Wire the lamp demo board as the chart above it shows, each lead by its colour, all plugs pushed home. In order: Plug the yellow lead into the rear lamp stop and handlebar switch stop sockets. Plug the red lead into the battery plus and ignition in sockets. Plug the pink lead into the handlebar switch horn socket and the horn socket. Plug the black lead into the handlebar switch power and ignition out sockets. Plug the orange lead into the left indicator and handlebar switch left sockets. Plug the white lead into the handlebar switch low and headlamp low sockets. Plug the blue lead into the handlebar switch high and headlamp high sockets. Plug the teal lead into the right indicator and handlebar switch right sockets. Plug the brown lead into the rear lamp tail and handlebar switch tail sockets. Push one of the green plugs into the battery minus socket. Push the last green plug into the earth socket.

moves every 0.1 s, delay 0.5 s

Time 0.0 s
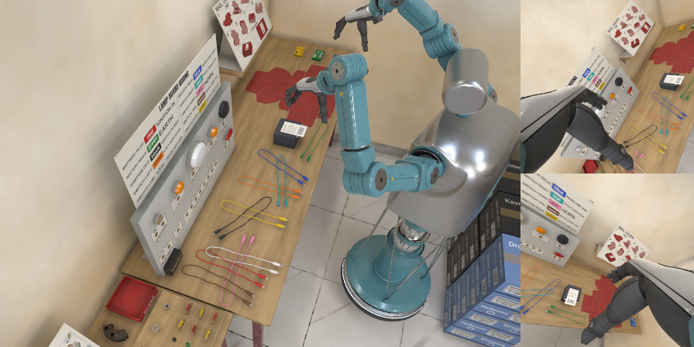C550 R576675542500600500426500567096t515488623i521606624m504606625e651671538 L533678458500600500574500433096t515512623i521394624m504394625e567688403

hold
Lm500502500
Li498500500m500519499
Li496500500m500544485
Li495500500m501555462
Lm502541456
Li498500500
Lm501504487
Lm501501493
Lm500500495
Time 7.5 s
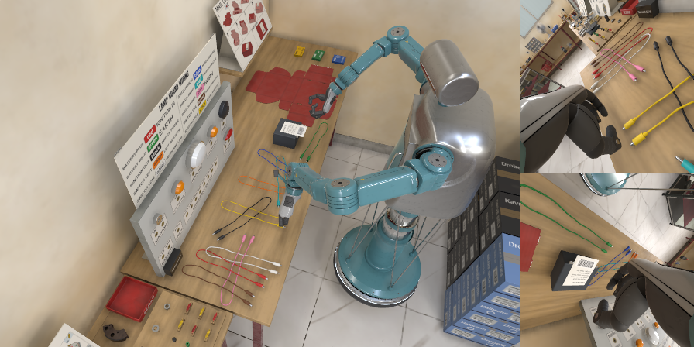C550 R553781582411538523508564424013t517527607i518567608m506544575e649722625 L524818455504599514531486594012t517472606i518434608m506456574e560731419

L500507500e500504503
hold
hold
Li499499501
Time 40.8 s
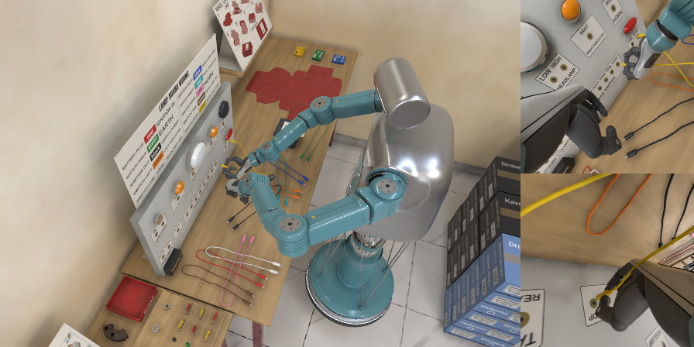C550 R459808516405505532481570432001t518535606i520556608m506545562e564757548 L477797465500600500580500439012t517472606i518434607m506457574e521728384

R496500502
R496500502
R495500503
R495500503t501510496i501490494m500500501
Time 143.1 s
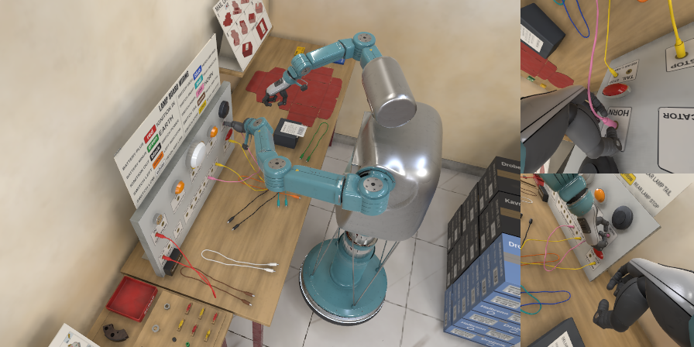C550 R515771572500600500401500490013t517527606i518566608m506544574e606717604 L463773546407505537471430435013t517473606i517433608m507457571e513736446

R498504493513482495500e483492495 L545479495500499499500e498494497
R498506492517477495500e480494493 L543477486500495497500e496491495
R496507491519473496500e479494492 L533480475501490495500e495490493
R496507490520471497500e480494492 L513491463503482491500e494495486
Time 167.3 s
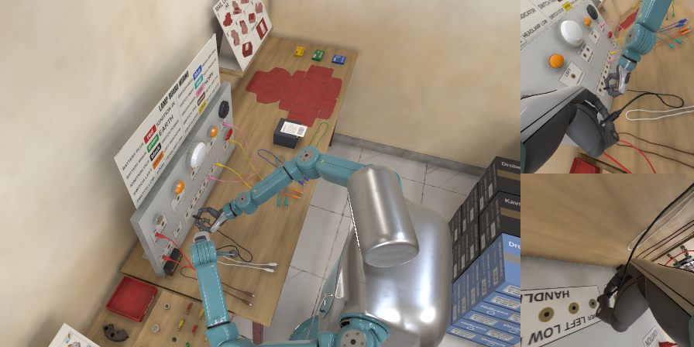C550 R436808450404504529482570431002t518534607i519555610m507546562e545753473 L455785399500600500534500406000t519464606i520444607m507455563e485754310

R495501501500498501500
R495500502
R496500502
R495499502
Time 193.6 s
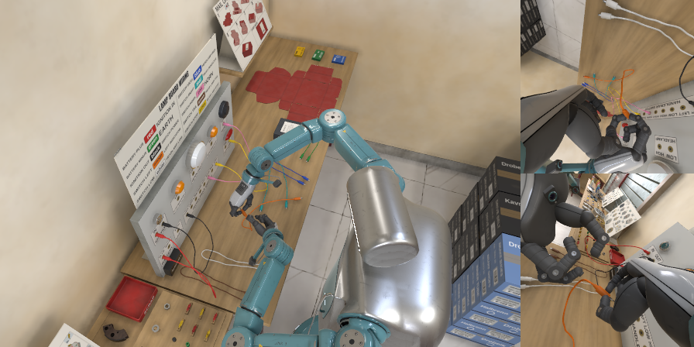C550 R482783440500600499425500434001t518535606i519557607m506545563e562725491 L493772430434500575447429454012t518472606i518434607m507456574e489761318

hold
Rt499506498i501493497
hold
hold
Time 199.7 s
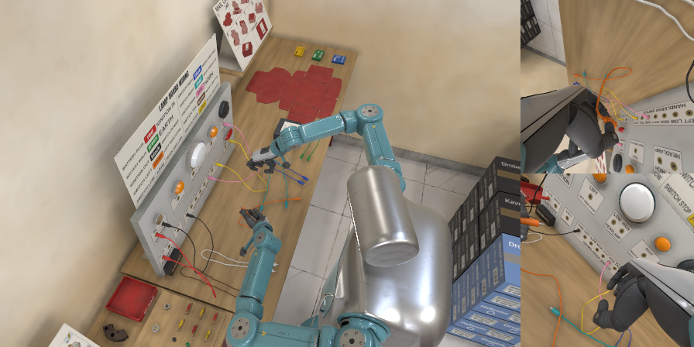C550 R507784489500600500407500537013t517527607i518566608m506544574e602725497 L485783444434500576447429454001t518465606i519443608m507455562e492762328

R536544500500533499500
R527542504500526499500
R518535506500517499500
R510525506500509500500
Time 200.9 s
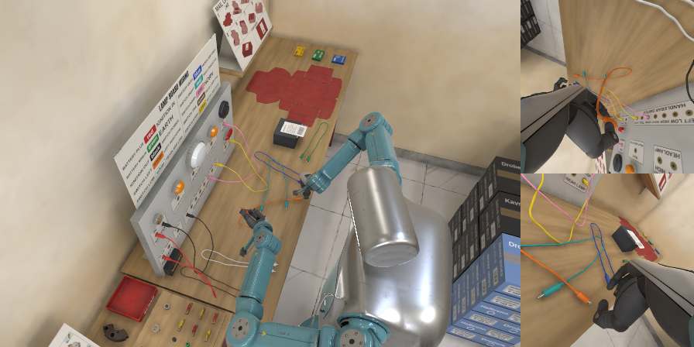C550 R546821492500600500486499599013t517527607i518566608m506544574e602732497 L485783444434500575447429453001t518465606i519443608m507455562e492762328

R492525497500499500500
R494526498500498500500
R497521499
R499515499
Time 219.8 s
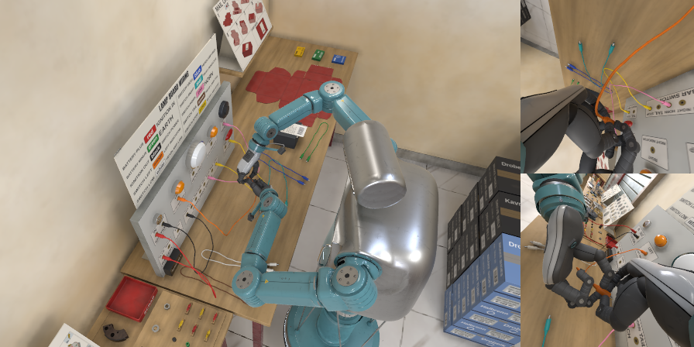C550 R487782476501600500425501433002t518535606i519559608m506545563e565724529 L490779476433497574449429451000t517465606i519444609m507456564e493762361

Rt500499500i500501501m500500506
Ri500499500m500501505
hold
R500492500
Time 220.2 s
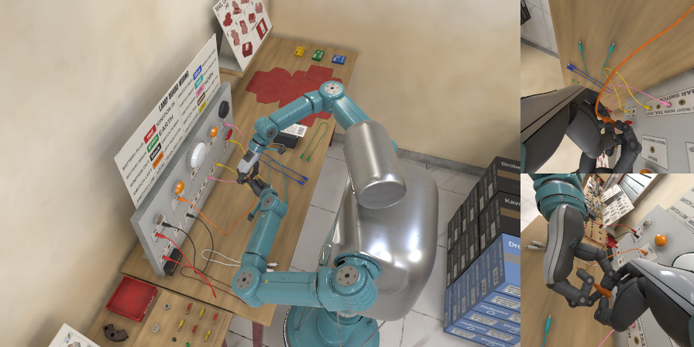C550 R488782476501600500425501433011t518529606i518565607m506543566e565724529 L489779476433497574450429451001t517465606i519444609m507455563e493762361

R500478500
R500475505500506500500e506486502
R499486514500516500500
R498503521500527500500 L498500493500499500500
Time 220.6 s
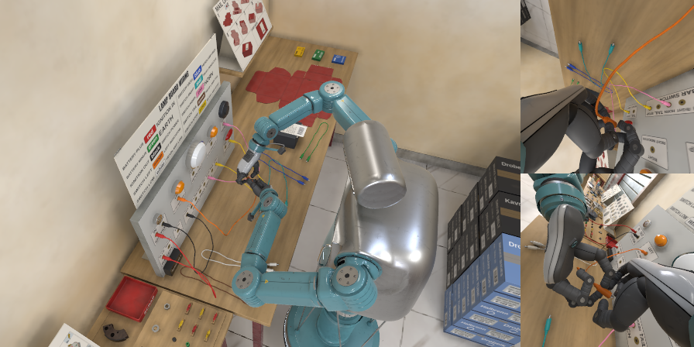C550 R488782476501600500425501433012t518528606i518566607m506543573e565724529 L489779476433497574450429451001t517465606i519444609m507455563e493762361

R498519523500537500500 L494499480500496500500
R498525520500539501500 L488499466499493499500
R498523517500535501500 L483498454499490498500
R499516512500525501500 L476505454499487498500
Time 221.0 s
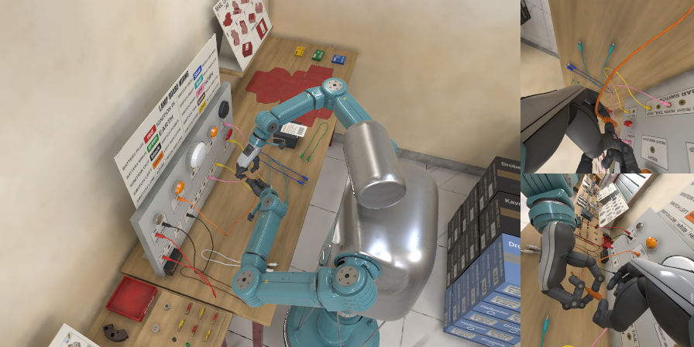C550 R487774479501600500419501442013t518528606i518566607m506544574e568719530 L490779476433497574449429451001t517465606i519444609m507455563e493762361

R499507505500512501500 L466517463499486499500
L459529480499486499500
L457538498499486498500
L457542511499486498500
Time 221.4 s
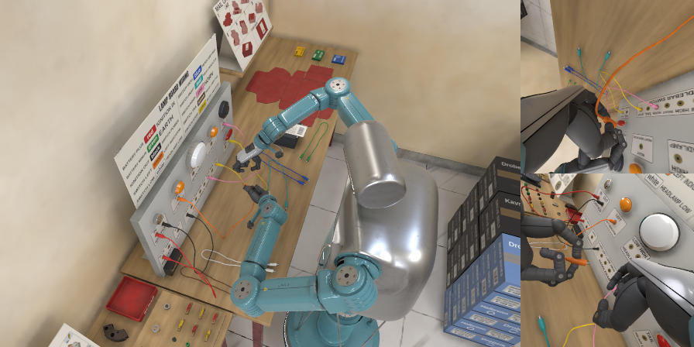C550 R486783488500600500400500491013t518528606i518566607m506544574e570722531 L485779462426498567453429447001t517465606i519444609m507455563e492763350

L456541516499487498500
L457536516499489498500
L458528516500492499500
L462518515500495500500
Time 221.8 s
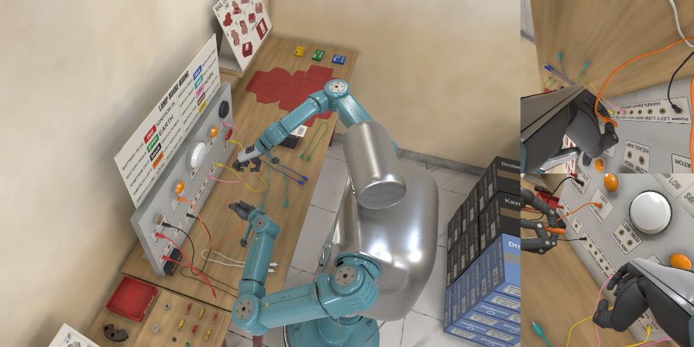C550 R486785489499600500400499502013t518528606i518566607m506544574e570723531 L468790452414501551463429439001t517465606i519444609m507455563e495768344

L470508512
L481502508
hold
hold
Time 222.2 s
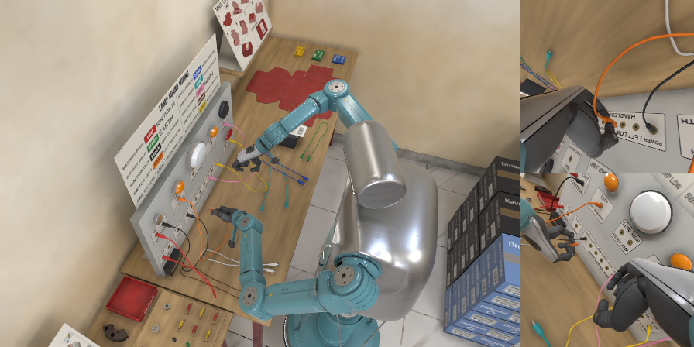C550 R486785489499600500400499502013t518528606i518566607m506544574e570723531 L449805458407503536472430435001t517465606i519444609m507455563e499772358

hold
hold
hold
Li504520484
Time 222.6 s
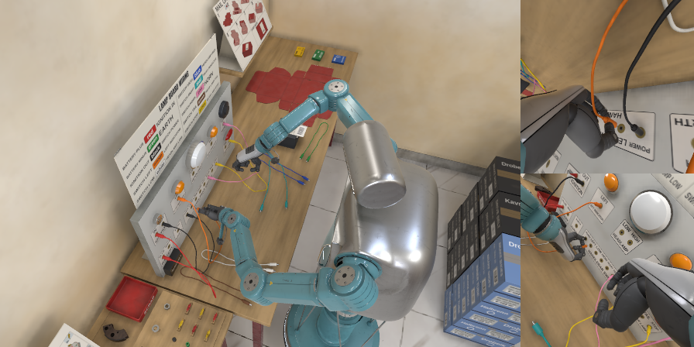C550 R486785489499600500400499502013t518528606i518566607m506544574e570723531 L440808461406504534474429434001t517465606i519444609m507455563e499769364

L500500501
hold
hold
hold
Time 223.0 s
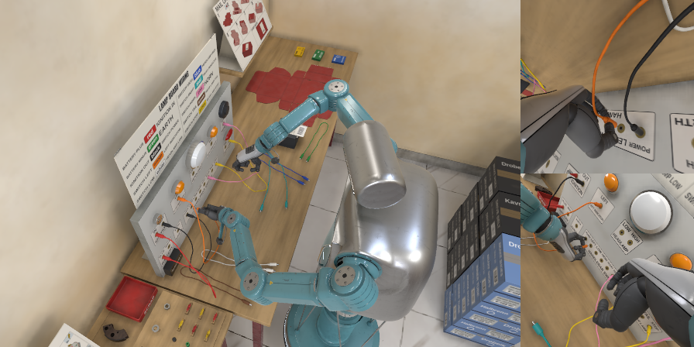C550 R486785489499600500400499502013t518528606i518566607m506544574e570723531 L440808461406504534473429434001t517465606i519444609m507455563e499769364

hold
hold
L497501501500501499500
L494501503500502498500
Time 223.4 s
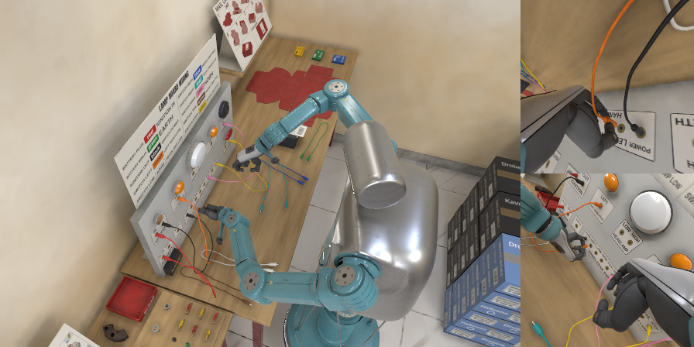C550 R486785489499600500400499502013t518528606i518566607m506544574e570723531 L440808461406504534473429434001t517465606i519444609m507455563e499769365

L493500503
L494500502
L495500501499501500500
L495500501
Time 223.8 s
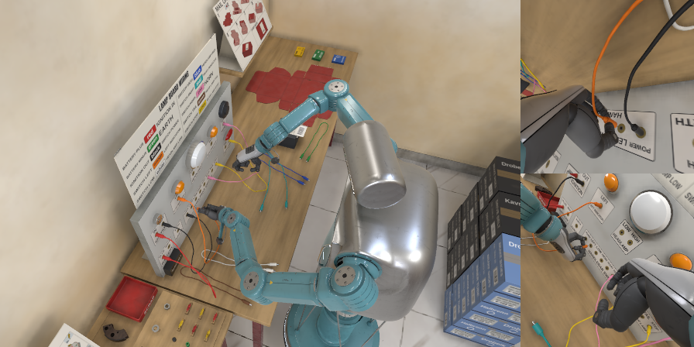C550 R486785489499600500400499502013t518528606i518566607m506544574e570723531 L439808461406504535473430434001t517465606i519444609m507455563e499769365

L495500501500500500500
L496501501
L495501501
R500501500 L493500501
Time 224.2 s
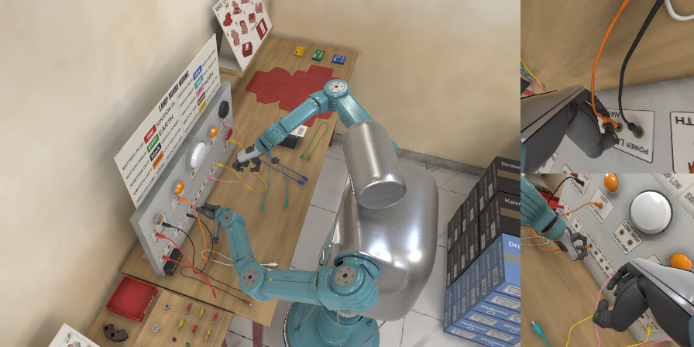C550 R486785489499600500400499502013t518528606i518566607m506544574e570723531 L437808462407505536471430435001t517465606i519444609m507455563e498767367

L493500501
L492501501
L491501501
L489500501
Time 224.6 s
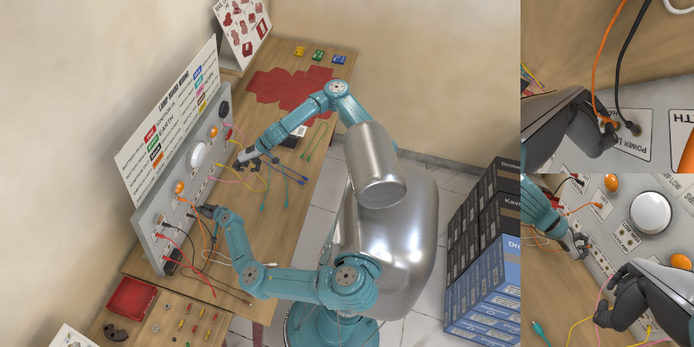C550 R486785489499600500400499502013t518528606i518566607m506544574e570723531 L435808463407505536471430435001t517465606i519444609m507455563e498766368

L488500502
L490501502
L491501501t503481489i504519487
hold
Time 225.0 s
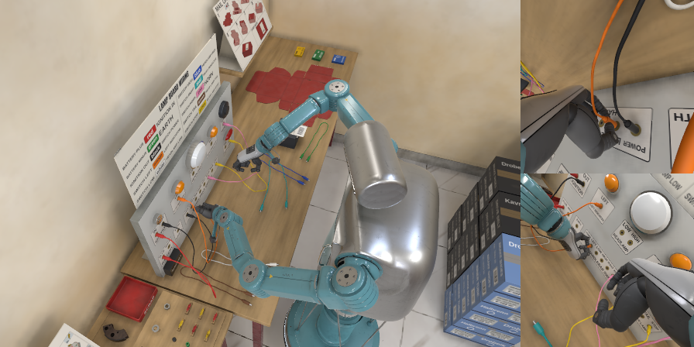C550 R487785489499600500400499502013t518528606i518566607m506544574e570723531 L435808463407505537470430435001t517466606i519444608m507455563e498765369

hold
L495501500
L498500500
L500500500
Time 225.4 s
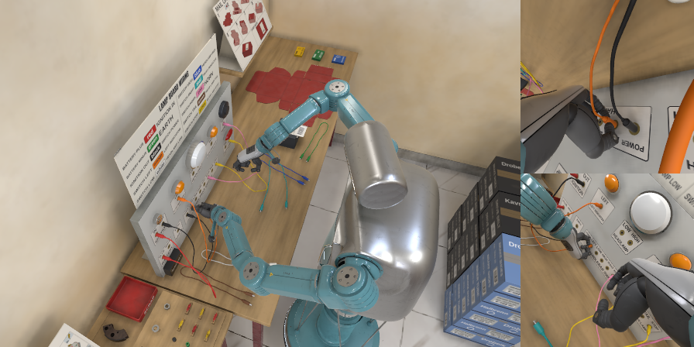C550 R487785489499600500400499502013t518528606i518566607m506544574e570723531 L433808464407505536470430435001t517466606i519444608m507455563e498764370

L501500500
hold
hold
R506497506500509499500 L501500500t502485492i503515491
R512495512500520499500 Lt501495497i501505497
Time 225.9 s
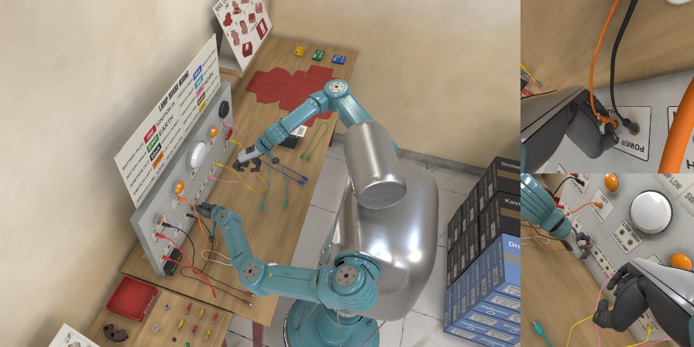C550 R486785489499600500400499502013t518528606i518566607m506544574e570723531 L434808464407505536471430435001t517466606i519444608m507455563e498765369

R517493518501531500500e506496502 Lt500501500i500499500
R521494521501538500500e503495501 L503499500t500502500
R523495524500542500500e502497501 L513496500t500503500i500498499
R525499526500543499500e498500499 L525491498t500503500i500498499
R523503523501543499500e491502497 L533485487t500505501i499493500m500500502
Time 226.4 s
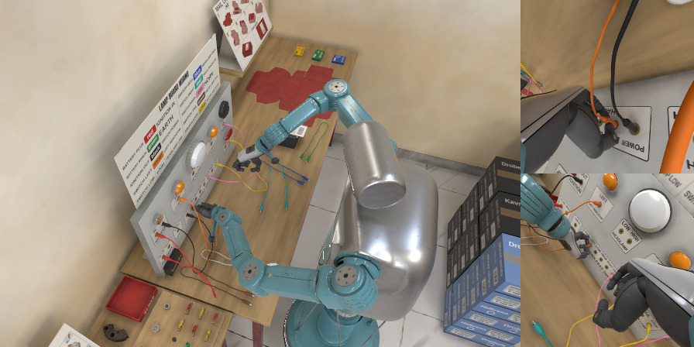C550 R488784491500600500401500511013t518528606i518566607m506544574e572723531 L434808464407505536471430435001t517466607i519445609m507455563e498765369

R519507518501541499500e487504496 L534481475500500499500t500506501i499491500m500501506
R513510513501532499500e486505495 L523480460500500497500t500503500
R509509509501521499500 L510479449499500495500t500500499m499500506
R505506505501511499500 L503481443499500493500t500499499m499500506
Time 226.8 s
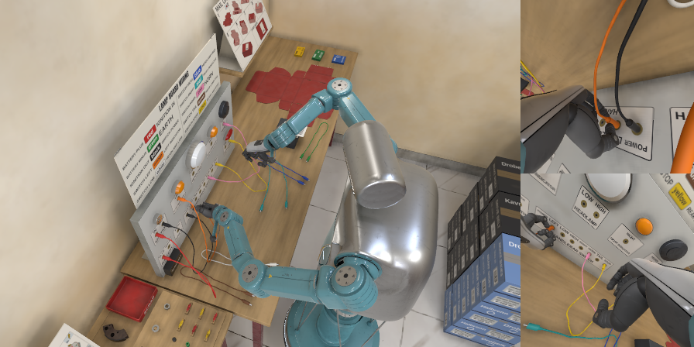C550 R497782501500600499422500563013t518528606i518566607m506544574e573722532 L438807463407505536471430435004t517468607i519443608m507455563e498767366

L500481442499501492500
R500501500500500500500 L499481441498501492500
L499481442497501492500
L500481442496501491500m500500501
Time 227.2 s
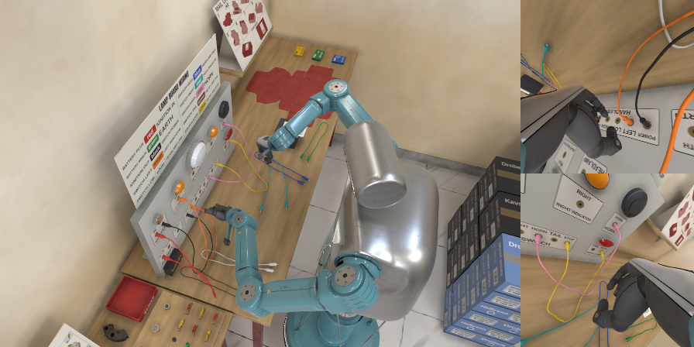C550 R504785508500600500465500594013t518528606i518566607m506544574e569724530 L450799451407509537468430436014t517474607i518434608m507456568e494766346

L500482443496501491500
L499483447496500492500
L499485454496500493500
R500500500 L499488464497501494500
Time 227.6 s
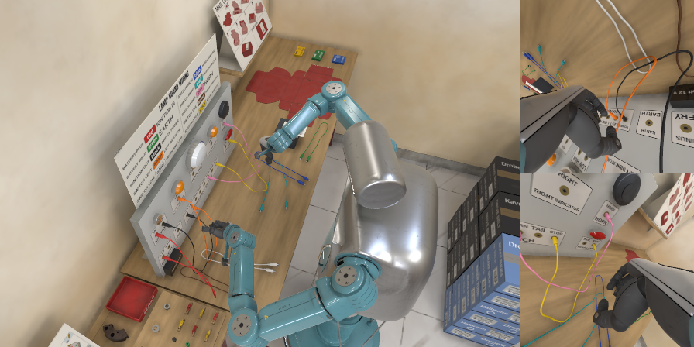C550 R505786509500600500470500595013t518528606i518566607m506544574e568724530 L451791425409520537460433438013t517473606i518433608m506456573e493755321

L499491475498501496500
L499495487499500498500
hold
R500500500 L499500499
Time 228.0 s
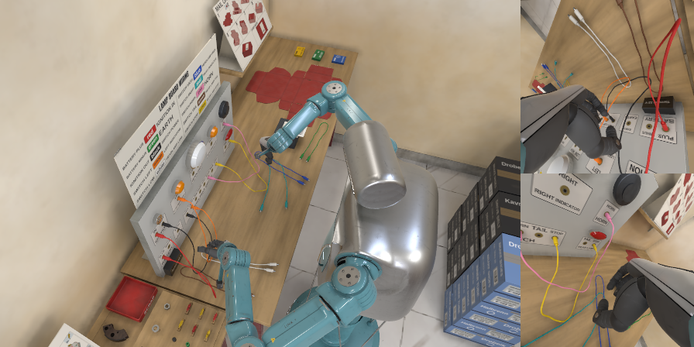C550 R505786509500600500470500595013t518528606i518566607m506544574e568724530 L451784402413533537451435442013t517473606i518433608m506457574e498742302

hold
B500501500
B498505500
B494513500
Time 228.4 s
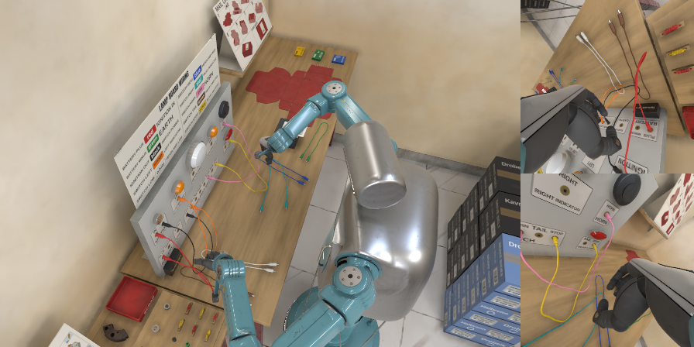C550 R505786509500600500470500595013t518528606i518566607m506544574e568724530 L451781393415538537447436444013t517473606i518433608m506457574e501738297

B490522500
B486530500
B482538500
B479545500
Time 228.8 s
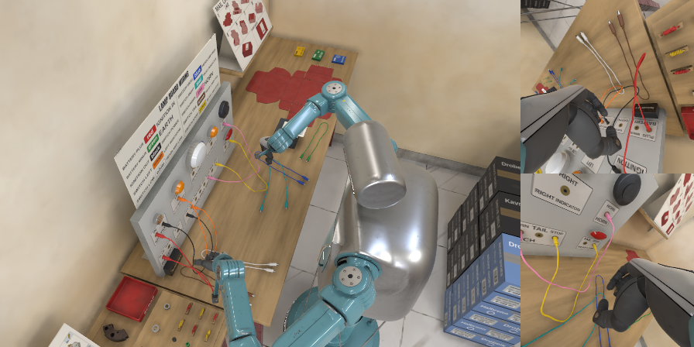C550 R505786508500600500470500595013t518528606i518566607m506544574e568724529 L451781392415538536447436444013t517473606i518433608m506457574e501738296

L500500499 B477550500
B475554500
B474557500
B473559500
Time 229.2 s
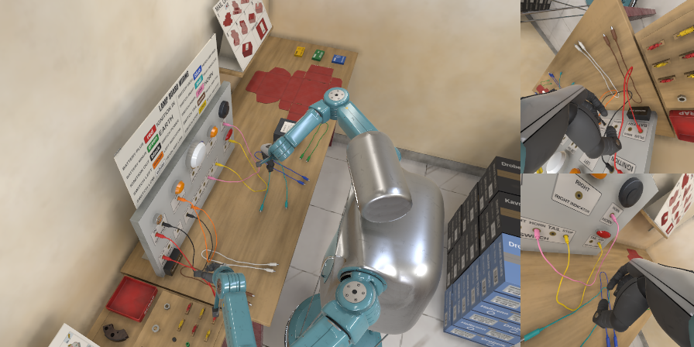C550 R507786494500600500470500595013t518528606i518566607m506544574e570724515 L453781378415538536447436444013t517473606i518433608m506457574e502738282

B472560500
B473559500
B474556500
B475552500
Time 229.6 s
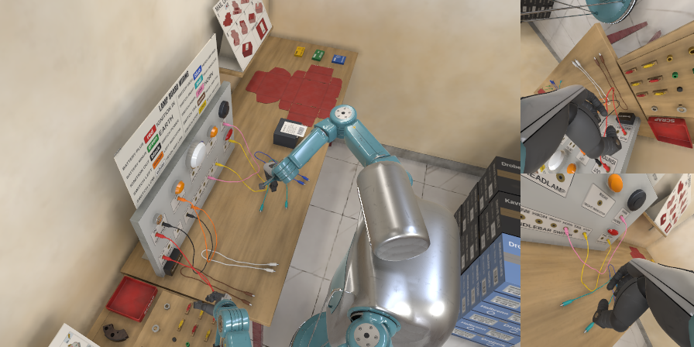C550 R510786467500600500470500595013t518528606i518566607m506544574e573724489 L456781352415538536447436444013t517473606i518433608m506457574e505738256

B478548500
B481542500
B484535500
B487527500
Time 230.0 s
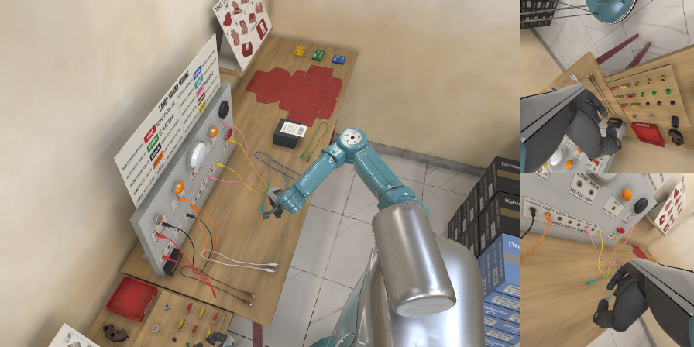C550 R513786438500600501470499595013t518528606i518566607m506544574e576724460 L459781322415538537447436444013t517473606i518433608m506457574e508738227

B491519500
B495510500
hold
hold
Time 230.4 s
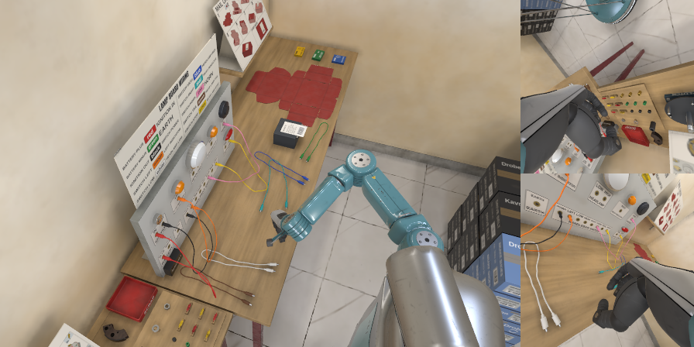C550 R515786417500600501470499595013t518528606i518566607m506544574e578724438 L461781301415538537447436444013t517473606i518433608m506457574e511738206

hold
hold
hold
R500511500499502500500
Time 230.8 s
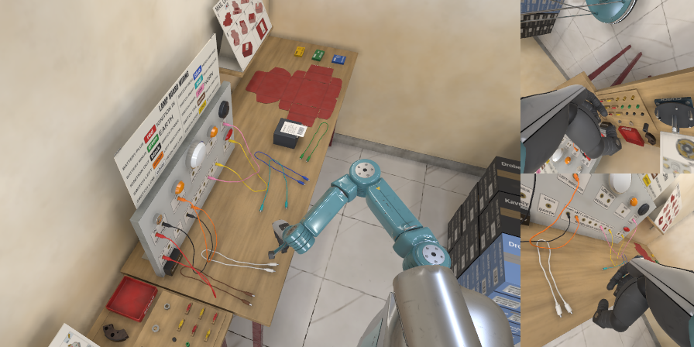C550 R516786411500600501470499595013t518528606i518566607m506544574e579724432 L462781295415538537447436444013t517473606i518433608m506457574e512738200

R499524501499504500500
R499532502498506499500
R499536502497507499500
R498538501497508500500
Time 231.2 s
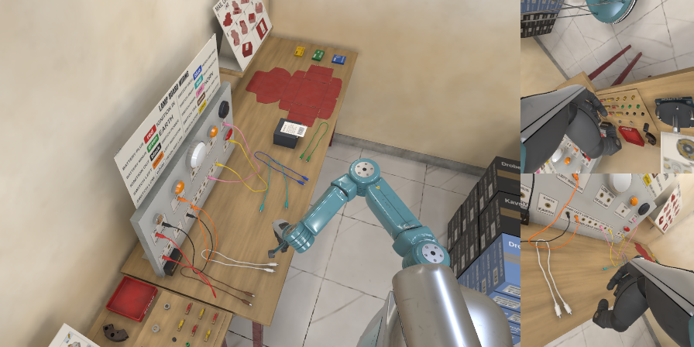C550 R516786411500600501470500595013t518528606i518566607m506544574e579724433 L462781296415538537447436444013t517473606i518433608m506457574e511738200

R498539501497509500500e490515494
R499539501497509500500
R499538502497508500500
R499538502497508500500
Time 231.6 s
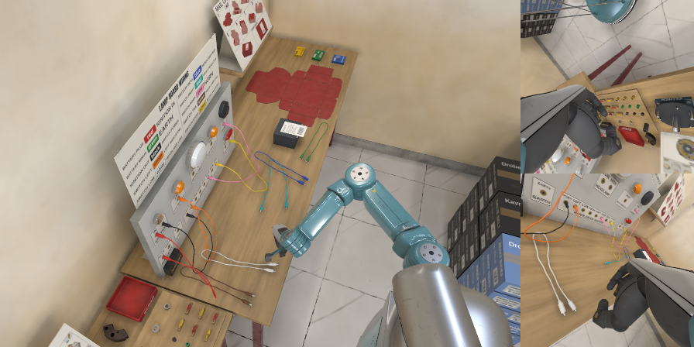C550 R516799412501600497478503598013t518528606i518566607m506544574e576730431 L462781296415538537447436444013t517473606i518433608m506457574e511738200

R499537501497507500500
R499533501498505501500
R499528501e494512493
R500522501
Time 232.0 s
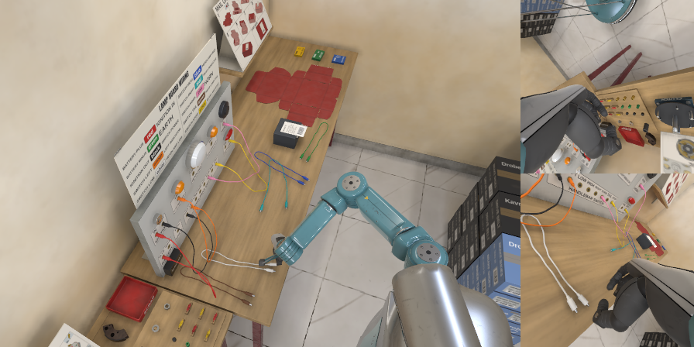C550 R515815412501600493491508599013t518528606i518566607m506544574e572738428 L462781296415538537447436444013t517473606i518433608m506457574e511738200

R500515500500500500500
R500508500
hold
Ri499501501
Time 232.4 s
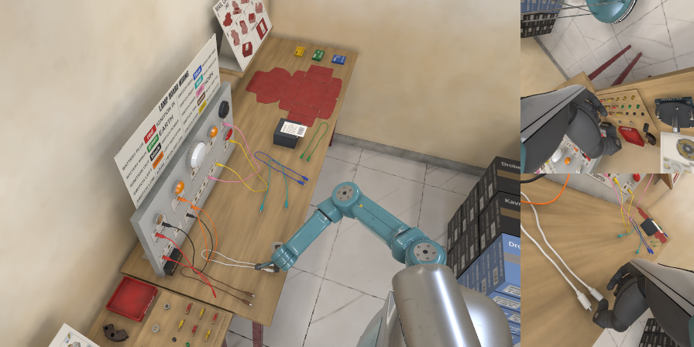C550 R514830412500599489498511599013t518528606i518566607m506544574e570745425 L462781296415538537447436444013t517473606i518433608m506457574e511738200

Ri499501502
Rt500503500i500499501
Rt500505500i500497501
Ri500496501
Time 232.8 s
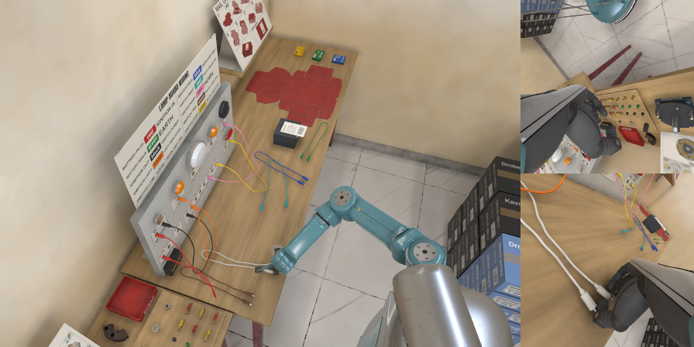C550 R514834413500599490499510599012t518528606i518565606m506544574e569747424 L462781295415538537447436444013t517473606i518433608m506457574e511738200

Rt500503500
Rt500502500i500496501
Ri501496501
Rt500502500i501496501
